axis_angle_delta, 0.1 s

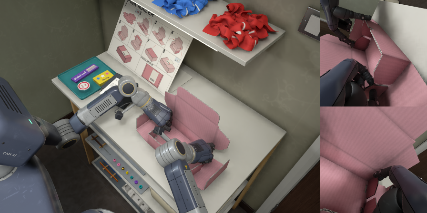R 515 -141 66, 13 -2 -99, 98 -15 13, 96, tips 14 -14 122, 23 106 124, 6 107 125, -10 40 66, -22 39 60. L 561 52 26, 44 -9 -90, 1 100 -9, 0, tips 16 -38 105, 20 -51 108, 6 -46 62, -10 -43 56, -22 -42 51. Base. Camera 47 -382 925, 48 44 -76, 71 -70 4

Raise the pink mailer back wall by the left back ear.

right position: -0.1 0.0 -1.0; rotation: 0.14 0.98 -0.15 0.3; thumb: 0.1 0.3 0.1; middle: 0.0 -0.1 0.1; ring: 0.0 0.0 0.0; little: 0.0 0.0 0.0
left position: 0.0 0.1 -1.2; rotation: 0.26 0.96 -0.09 0.9; thumb: 0.3 -1.6 -0.9; index: 0.3 1.5 -1.1; middle: 0.0 0.1 0.1; ring: 0.0 0.0 0.0; little: 0.1 0.1 0.0
base: 0.0 0.0 0.0
